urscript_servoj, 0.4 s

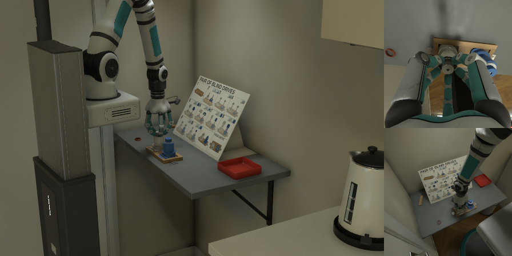R joints -25 29 135 1 16 167, 382 149 93, -1 0 -100, -81 -59 0, 34, tips 0 -26 147, 24 -8 147, 15 20 147, -15 20 146, -24 -8 146. Torso joints 787. Base. Camera -678 -1673 792, 53 79 -31, 83 -56 -1
servoj([-0.4281, 0.5099, 2.3557, 0.0187, 0.2786, 2.9213])
rq_move(199)
set_thumb([0.000, -0.026, 0.147])
set_index([0.024, -0.008, 0.147])
set_middle([0.015, 0.020, 0.147])
set_ring([-0.015, 0.020, 0.146])
set_little([-0.024, -0.008, 0.146])
set_torso([0.787])
set_base([0.000, 0.000, 0.0000])

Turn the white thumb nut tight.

servoj([-0.4295, 0.5090, 2.3560, 0.0171, 0.2790, 2.1913])
rq_move(200)
set_ring([-0.015, 0.021, 0.147])
set_base([0.000, 0.000, -0.0001])
